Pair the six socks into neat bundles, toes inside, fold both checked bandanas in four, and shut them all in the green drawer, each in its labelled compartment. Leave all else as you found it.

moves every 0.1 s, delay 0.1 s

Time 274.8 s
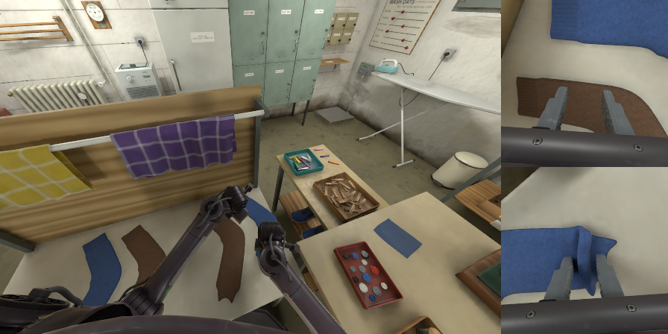C545 R509679306499600501484500401028e554627231 L475662343488595529573528437041e429625256 E509545

hold
R501502499500500500493
R501502498
R501502498500500500495
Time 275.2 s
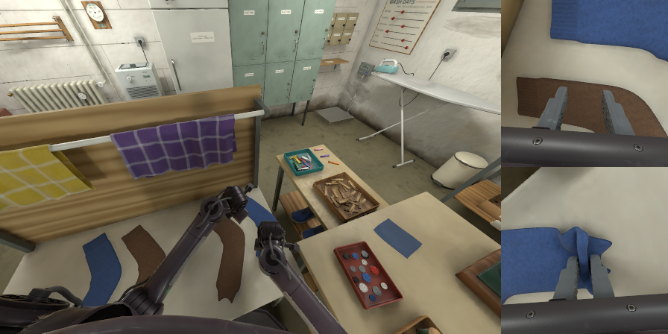C545 R509679306500600500484500401014e554627231 L475662343488595529573528437041e429625256 E509545

hold
R501502498500500500497
hold
R501502498499500500497
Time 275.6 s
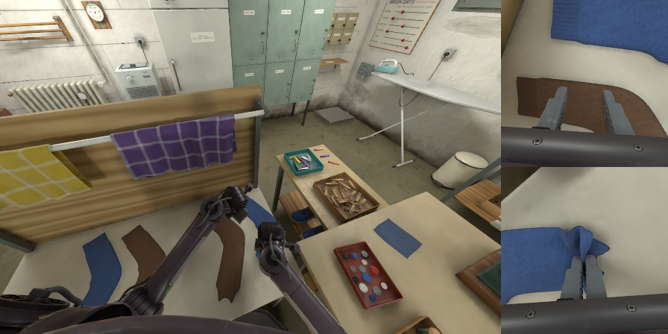C545 R509679306500600501485501401004e554627231 L475662343488595529573528437041e429625256 E509545

hold
hold
R501502498500500500504
hold
hold
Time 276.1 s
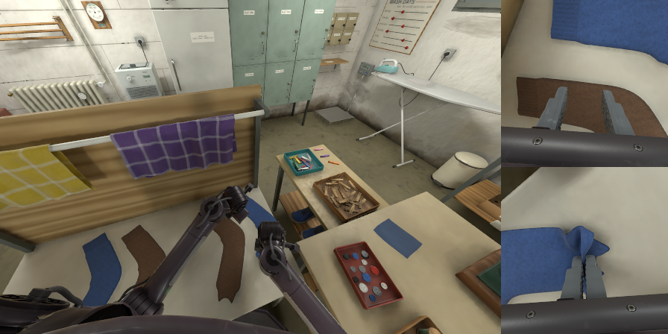C545 R509679306499600500485500401003e554627231 L475662343488595528573528437041e429625256 E509545

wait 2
L501500501
R501501497 L503501504499500499500
R501500496500500499500 L505502508497501499500
R502499495 L506503511496501499500
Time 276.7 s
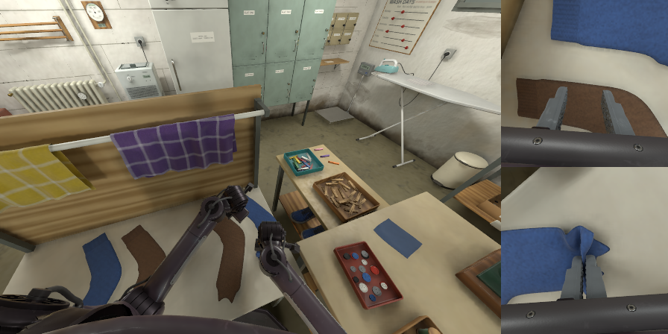C545 R509679306499600500485500401004e554627231 L476663343489595528573527437041e430625257 E509545

R502498494 L508503514495500498500
R502498492 L508504517495500498500
R502499491 L508505517495501498500
R502499491 L508505517494500498500
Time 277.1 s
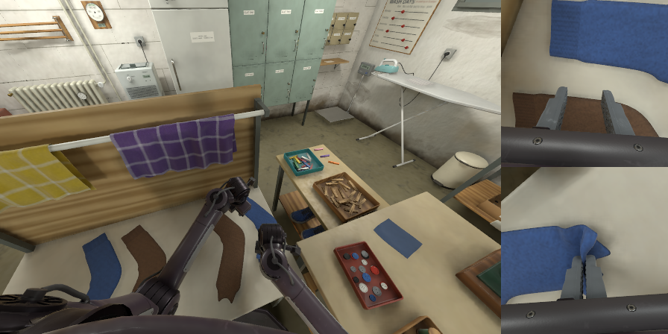C545 R509679303500600500484500401004e556627230 L478665350492597521573520434041e438625263 E509545

R502500491 L509505517494500498500
R502500491 L509505516495500498500
R502499491 L507504514495500498500
R502499492 L506503512496500498500
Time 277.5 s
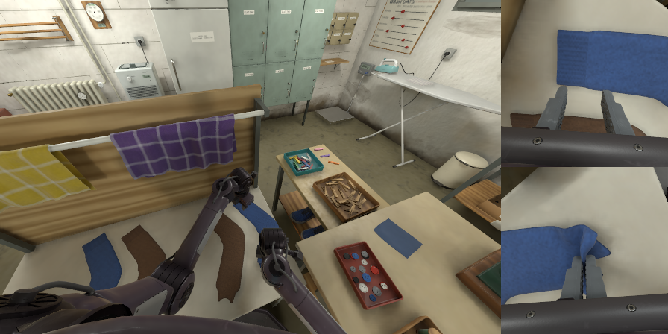C545 R510679300500600500485500401004e558627227 L482667358495599512573512433041e446621271 E509545

R501500495 L504501509497500498500
R500500496 L502501505
L501500502
L501499500500500500500
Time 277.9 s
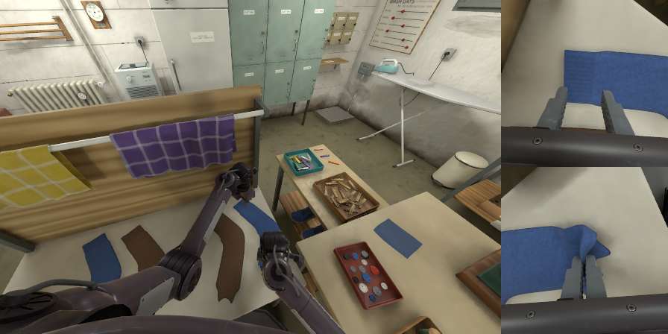C545 R511679298500600500485500401004e559627226 L484669362497600507573506432041e449618277 E509545

L500499499
hold
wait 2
L499499499
L498499499
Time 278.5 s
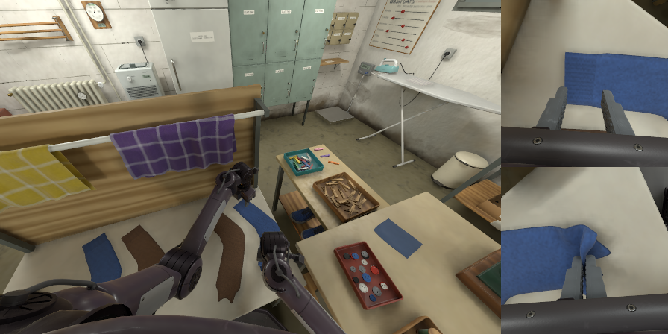C545 R511679297500600500485500401004e560627226 L484669362497600506573506432041e450618277 E509545

hold
hold
hold
L500501499499500500500
L500504500498500499500
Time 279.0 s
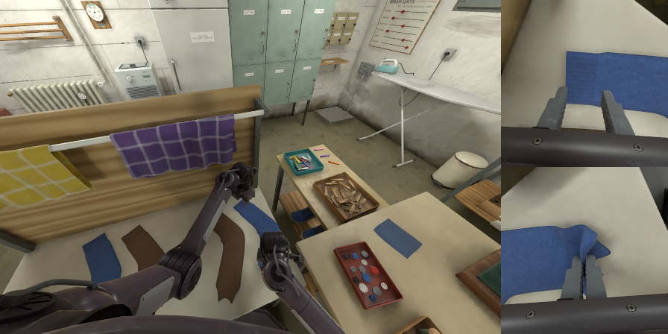C545 R511679297500600500485500401004e560627226 L484669362497600506573506432041e449618277 E509545

L500507502498499499500
L499510502497499499500
L498511502497500499500
L499512502498500498500
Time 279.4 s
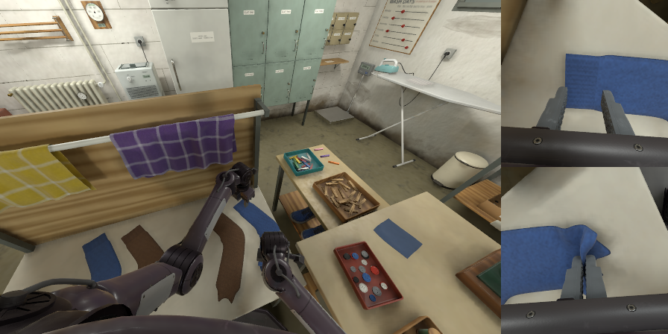C545 R511679297500600500485500401004e560627226 L483671363498600503574504433041e450617279 E509545

L500511501498500499500
L500509500
L500506499
L499504498
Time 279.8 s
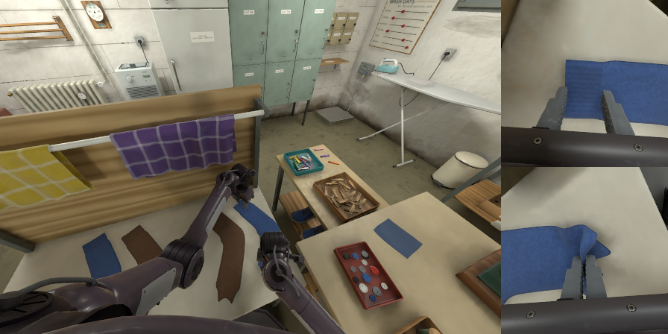C545 R511679297500600500485500401004e560627226 L483677364500600500574500432041e450615282 E509545

hold
L500500499
hold
hold
hold
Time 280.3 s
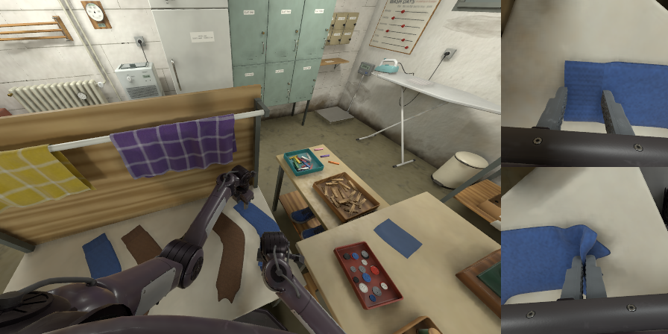C545 R511679297500600500485500401004e560627226 L483678364500600500574500432041e450615282 E509545

L500501499
L500502499
L500503499
L500503499
L500504498
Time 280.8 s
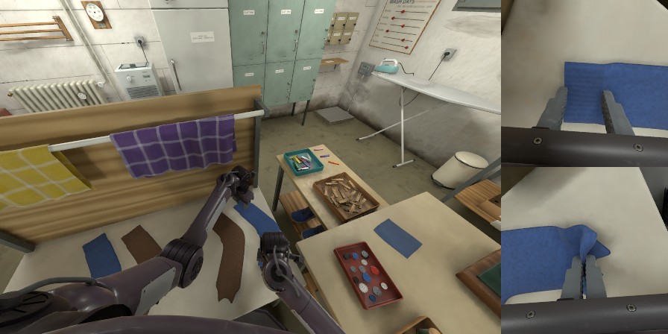C545 R511679297500600500485500401004e560627226 L483679364500600500574500432041e450615282 E509545

hold
hold
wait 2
L500504498500500500493
L501503497
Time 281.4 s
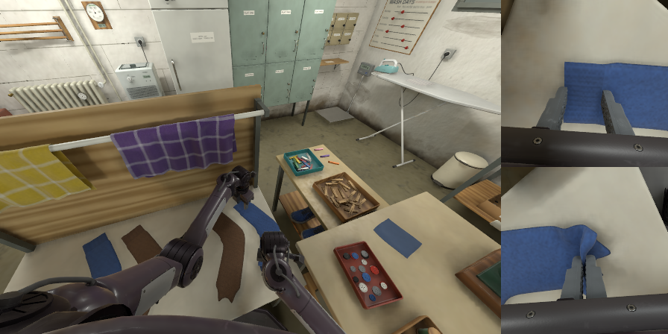C545 R511679298500600500485500401004e559627226 L483679365500600500574500433041e450615283 E509545

L502503496
L503503495499500500504
L503503495499500500493
L503503495
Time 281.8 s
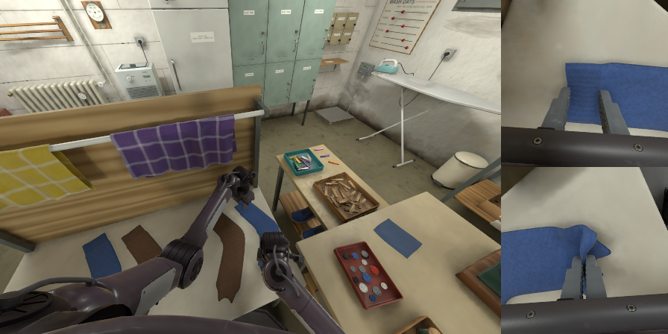C545 R511679298500600500485500401004e560627226 L484679364500600500574500433034e450615282 E509545

L503504495
L503504495500500500504
L503503494500500500493
L502503494
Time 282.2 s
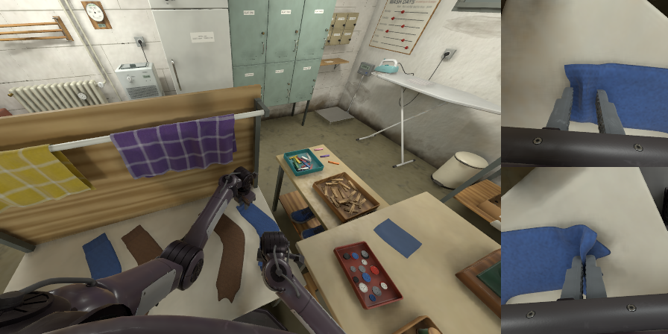C545 R511679298500600500485500401004e560627226 L485679363500600501574501433027e450616281 E509545

L503504495
L503504495
L502503495499500500493
hold
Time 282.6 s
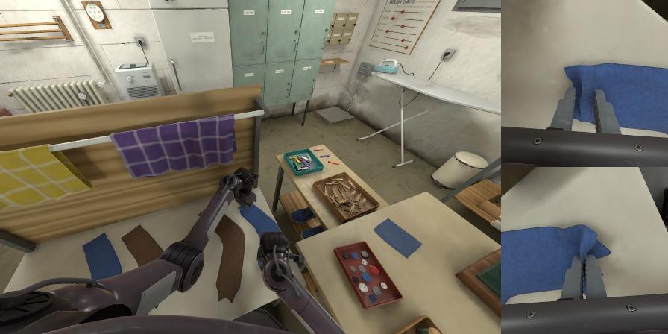C545 R511679298500600500485500401004e560627226 L486679362500600501574501433017e451616281 E509545

L500503498499500500493
hold
L499504497500500500497
hold
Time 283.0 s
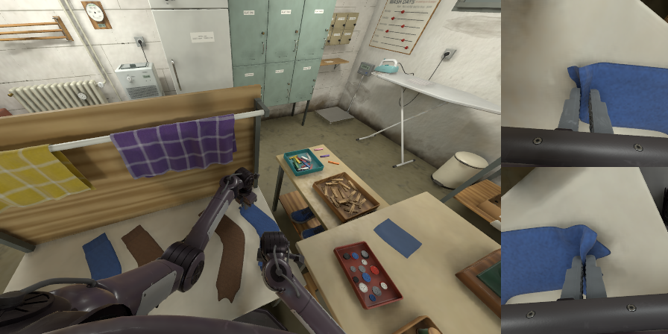C545 R511679298500600500485500401004e560627226 L486679362500600500574500433006e451616281 E509545

L499504498500500500497
hold
L499504498499500500500
hold
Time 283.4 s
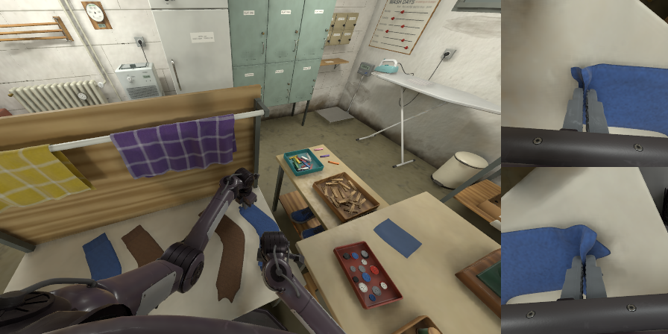C545 R511679298500600500485500401004e559627226 L486679362500600501574501433004e451616280 E509545

hold
L499504498500500500504
hold
R500498500 L499502498
R500495500 L499499498502500501500
R501490499501500500500 L499494499504500502500
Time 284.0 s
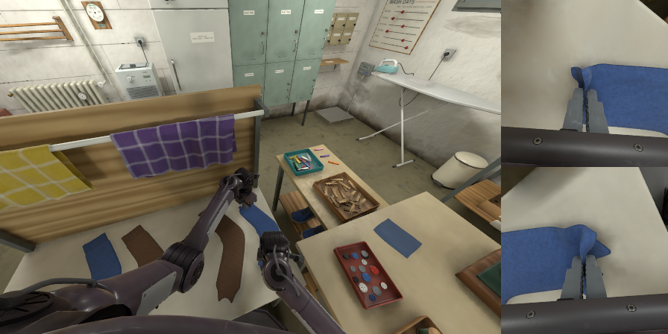C545 R511678298500600500485500401004e559627226 L486679362500600501574501433004e451616280 E509545

R501485499502500501500 L500486499507500503500
R500480499504501502500 L502479500510501503500
R500476500504502502500 L503476502511502504500
R500475501504503501500 L506475504512503504500
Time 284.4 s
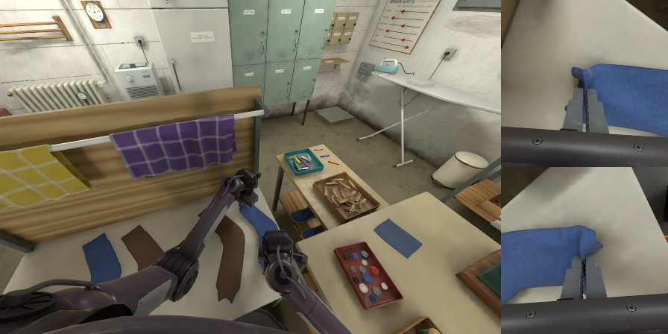C545 R511671298498600504483504401004e563626227 L487673362495599513573512433004e447619276 E509545

R500477502504505501500 L510476506511505503500
R499478503504507501500 L513478507510507503500
R499479503504509501500 L516478508510509503500
R499479503505509501500 L516478508510510503500
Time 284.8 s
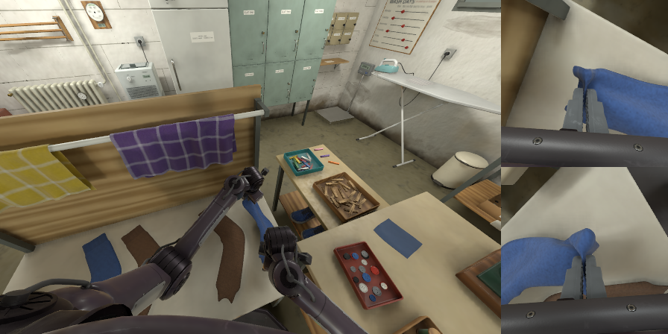C545 R511661299497599511475510404003e569625231 L492663365492595529566527430004e442618277 E509545

R499479503505509501500 L517478508510510502500
R498480503504509501500 L516479508509509502500
R498482503503508501500 L514482506508508502500
R499486502503506501500 L510485505507506501500
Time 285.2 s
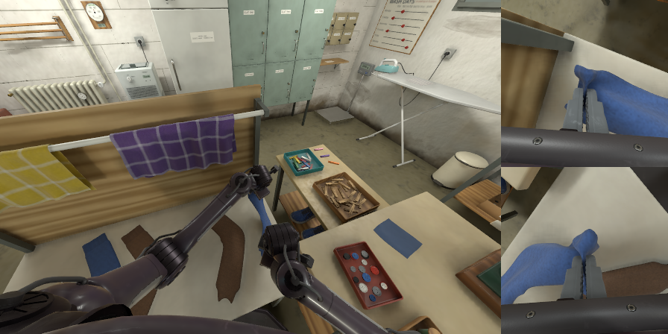C545 R510652301498598518462515409003e574623238 L499654369494590544554540426004e439616282 E509545

R500491501502504501500 L507489503505504501500
R499494500501502500500 L504493502
L502497500501501500500
hold
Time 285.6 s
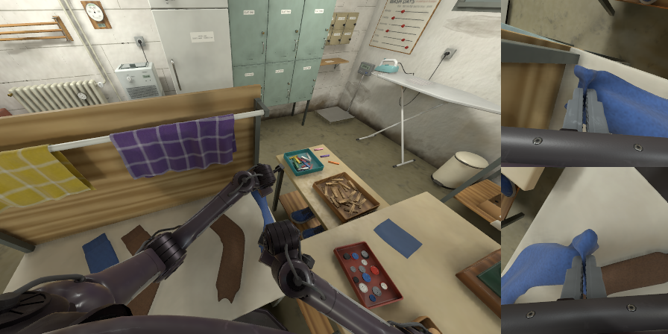C545 R510649302498598520457517411003e576621241 L502650371495587549550545426004e438614285 E509545

hold
L499499499
hold
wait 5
B498504501
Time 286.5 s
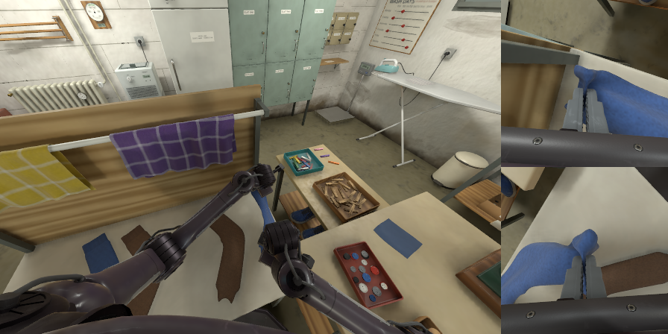C545 R510649302498598520457517411003e576621241 L502650370495587549550545426004e438614285 E509545

B495510504
B492518506
B488526508
B484533511
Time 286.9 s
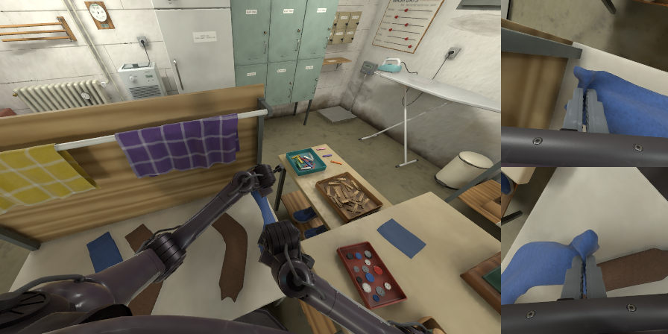C545 R509649301498598520457517411003e575621241 L501650370495587549550545426004e436614284 E509545

B481539513
B478545515
B476550516
B474554518
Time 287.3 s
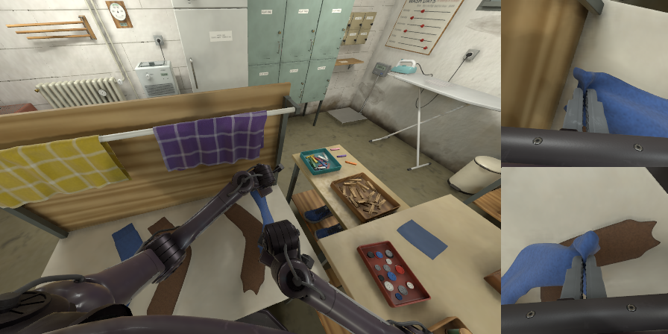C545 R509649301498598520457517411003e576621241 L501650370495587549550545426004e437614284 E509545

B472557519
B470560520
B469562521
B469562521
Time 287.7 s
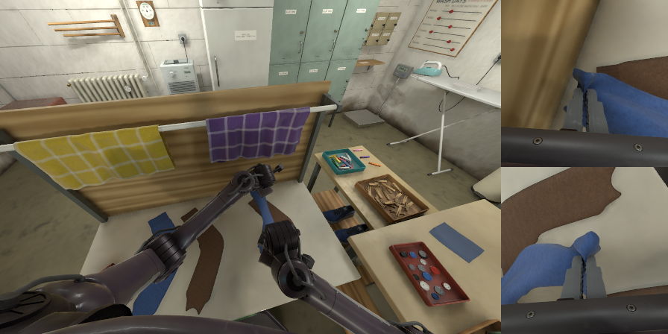C545 R510649301498598520457517411003e576621241 L501650370495587549550545426004e437614284 E509545

B470562521
B470561520
B471559519
B473555518
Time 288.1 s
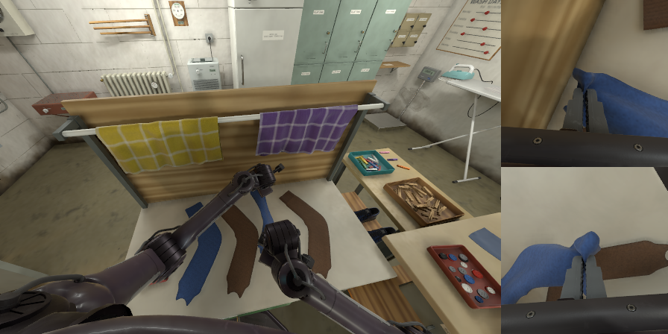C545 R510649301498598520457517411003e577621241 L502650370495587549550545426004e438614285 E509545

B475551517
B477547516
L502500499500500501500 B480541514
B483535512
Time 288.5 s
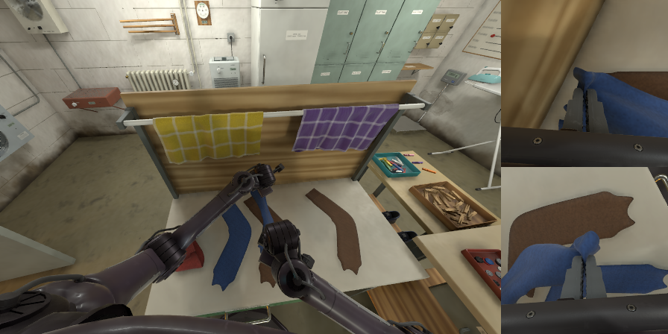C545 R510649302498598520457517411003e577621241 L502650371495587549550545426004e438614285 E509545

B486528509
B490522507
B494514505
B497506502
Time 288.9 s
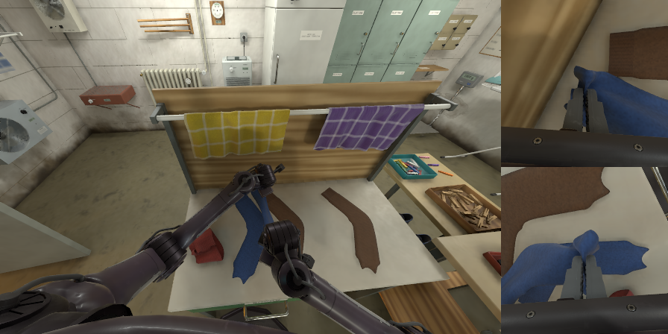C545 R511649302498598520457517411003e577621241 L502650371495587549549545426004e439614285 E509545

hold
hold
hold
hold
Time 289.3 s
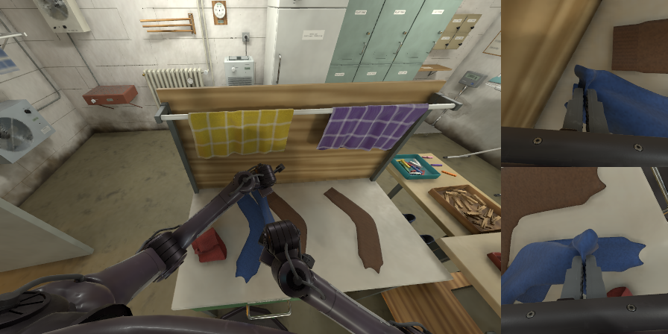C545 R510649302498598520457517411003e576621241 L502650371495587549549545426004e438614285 E509545

hold
hold
L500499499
hold
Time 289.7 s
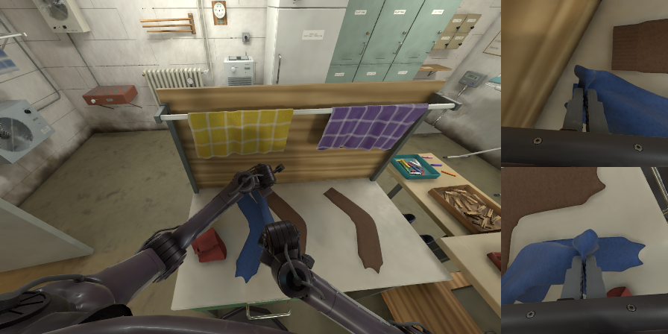C545 R510649302498598520457517411003e576621241 L502650370495587549549545426004e438614285 E509545

hold
hold
hold
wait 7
R499501500 L499501500
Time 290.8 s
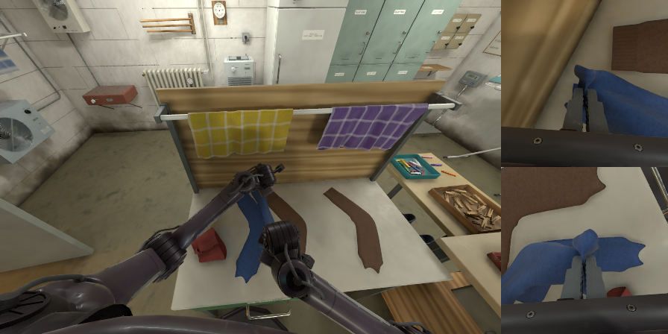C545 R510649302498598520457517411003e576621241 L502650370495587549549545426004e438614285 E509545

R498504500 L498503501
R497507501499500500500 L496506502499500500500
R496510502 L495508502
R494513503498499500500 L493510503499499500500
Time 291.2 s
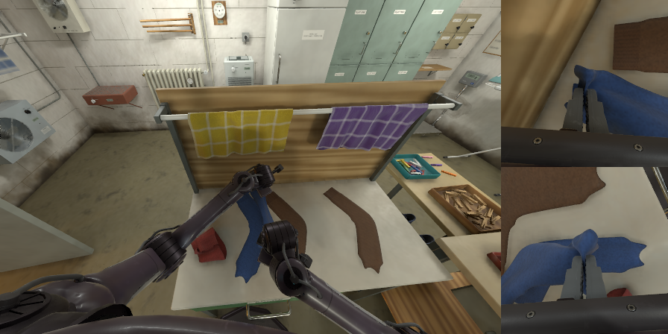C545 R509651302498598519457517411003e575622241 L501652371495587548549545425004e438614285 E509545

R492513503498499500500 L491512503
R490512502498500499500 L489511502498499502500
R488512500498500499500 L488511500498499503500
R487511499497500500500 L487510499498499504500
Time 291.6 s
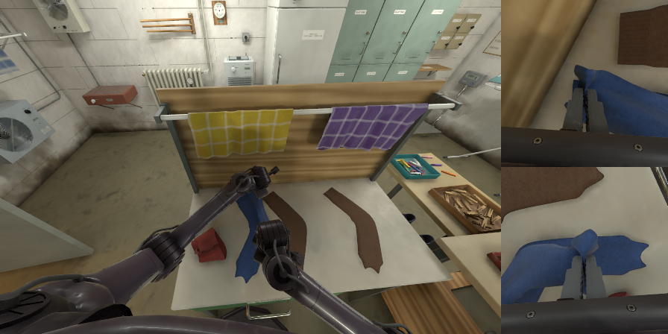C545 R505657304499599516457514411003e570624240 L497657373492589546550543425004e437614285 E509545

R486510498497500500500 L486510498499499505500
R486510498497500500500 L486510498499499505500
R487511498497500500500 L486511498499499505500
R488513498497500500500 L488511498500499504500
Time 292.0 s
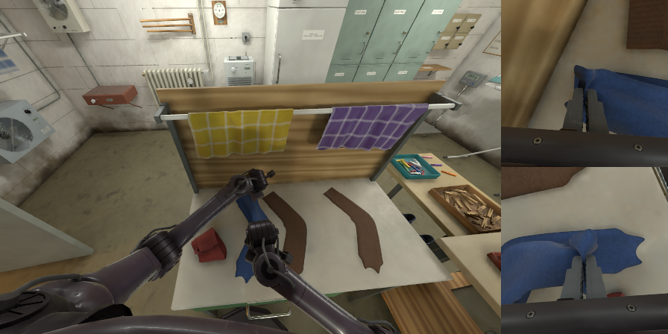C545 R499662303499599511457509410003e563625241 L491662372485589544548545425004e435613285 E509545

R489513498497500500500 L489512498501499504500
R490513498497500500500 L490513498500499504500
R492514498497500500500 L492512498500499503500
R494515498497499500500 L495512498501499503500
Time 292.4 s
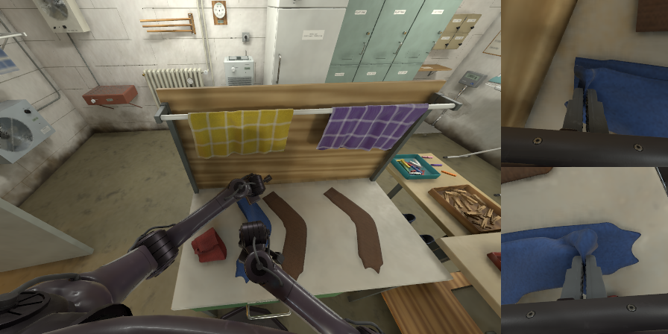C545 R495668303499600506457505410003e557626240 L486668372480588543546548425004e433613286 E509545

R496516498497499500500 L496513498500499503500
R499514499498500499500 L498510499500499502500
R500512499498500500500 L500508499500500502500
R501509499498500500500 L501506499
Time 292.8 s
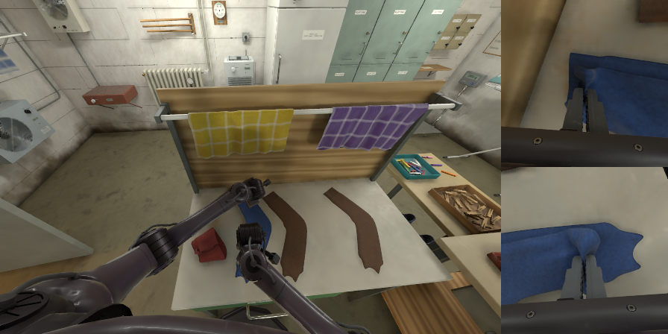C545 R493675303500600502458502409003e551627238 L485673372476587543545550426004e433612287 E509545

R501505499 L501503499500499501500
R500502499 L501501498
L501500498500500500500
hold
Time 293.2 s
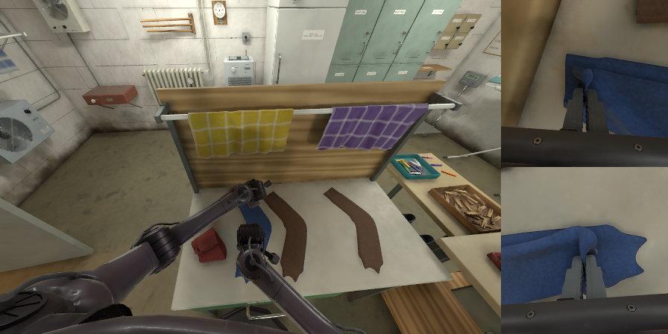C545 R493678303500600500458500409003e549627237 L485675372474587543545550426004e434611288 E509545

hold
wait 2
R502499499
L501499499
hold
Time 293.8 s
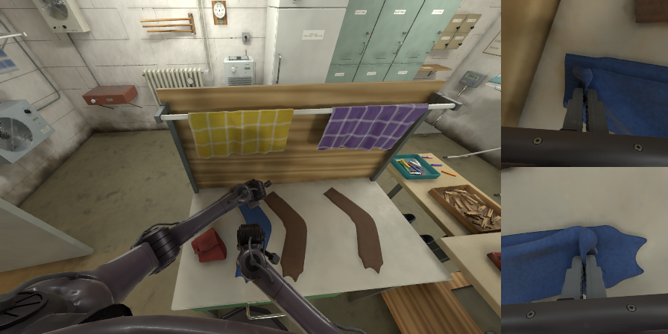C545 R494678303500600500458500409003e550627237 L485675371475587543545550426004e434612288 E509545

R501500500
hold
hold
L501499499
hold
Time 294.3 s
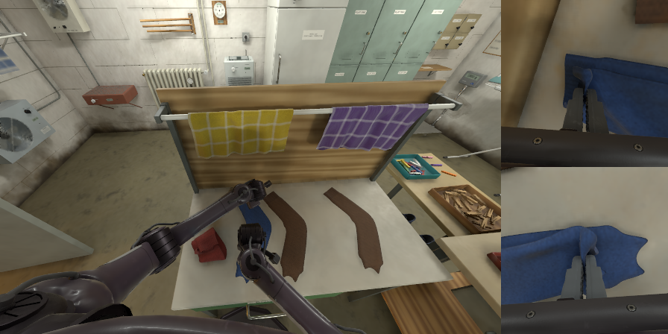C545 R494678303500600500458500409003e550627237 L485675372475587543545550426004e434611288 E509545

hold
R499499497500500500540 L500498500500500500536
R498499495500500500540 L499498501
R497500493500500500540 L498498502
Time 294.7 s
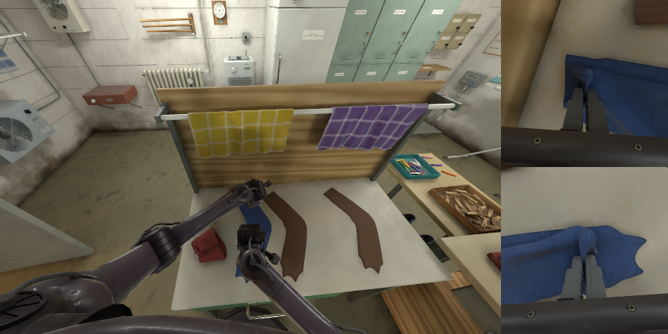C545 R493678302500600500458500409003e550627237 L485675372475587543545550426004e434611288 E509545

R496500490500500500540 L498497503
R495500490500500500540 L498496504
R495500491500500501540 L499496504
R496500492500500501531 L499497503
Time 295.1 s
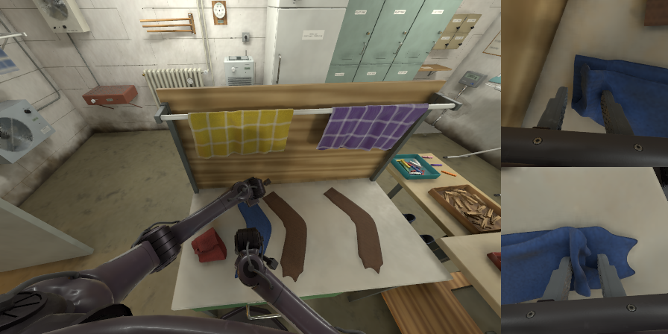C545 R492678299500600500458500409038e550627236 L484674374475587543545550426040e434611288 E509545

R498500494 L499498502
R499500497
hold
hold
hold
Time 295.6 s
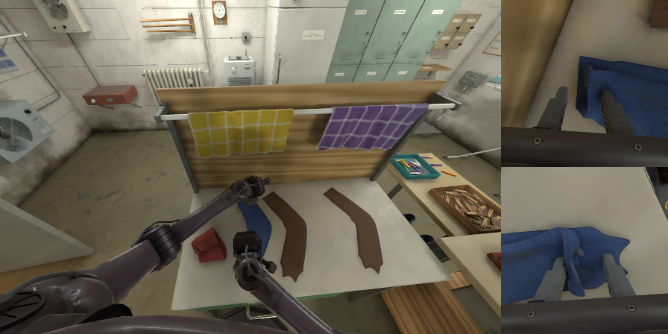C545 R491678297500600500458500409043e550627235 L484674375475587543545550426040e434611289 E509545

hold
hold
hold
hold
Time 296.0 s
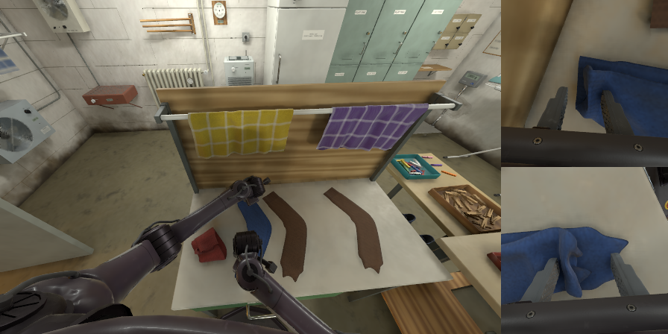C545 R491678297500600500458500409061e550627235 L484674375475587543545550426040e434611289 E509545

hold
L500496499
R500500499500500499500 L500491499
R501500500 L499486498
L497483498
R501500499501500500500 L494482496500500499500
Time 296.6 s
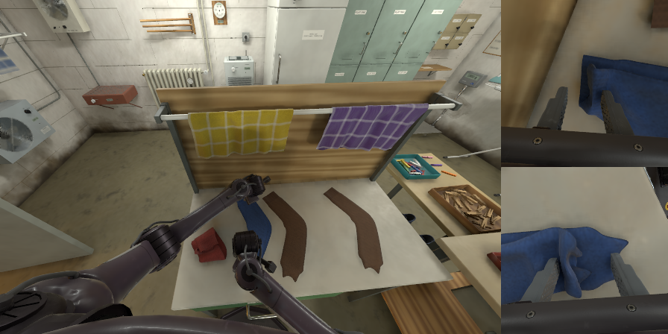C545 R491678297500600500458500409061e551627236 L484671375475587543545550426040e434611289 E509545

R500500499 L490483493500500498500
R500500499501500499500 L485487491499501496500
L481492489499501495500
L479495487499501494500
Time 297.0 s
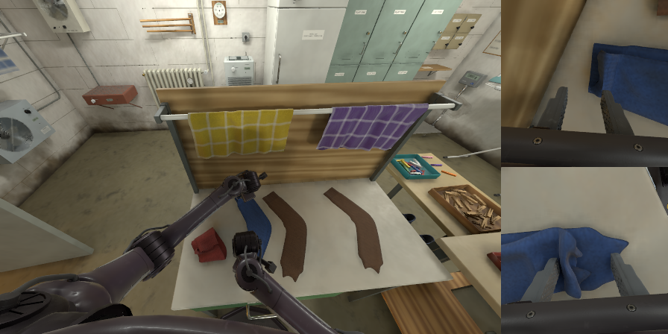C545 R491678297501600501458501409061e551627236 L479664372478588543546548425040e429614284 E509545

L478496487499502494500
L478497486499502494500
L479497486499501494500
L481497488499501495500
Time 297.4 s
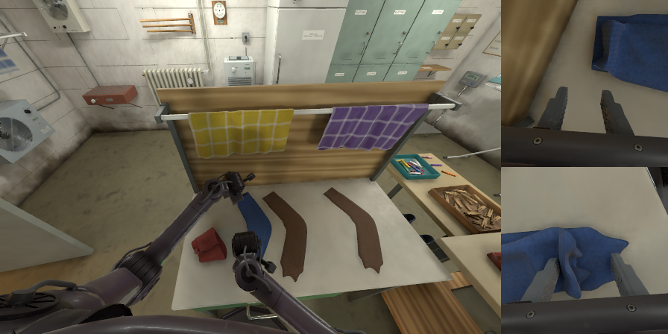C545 R491679298501600501458502409061e551627236 L470662367488590542548542423040e424619273 E509545

L484497490499501496500
L488498492500500497500
L493499495500500498500
L497499497
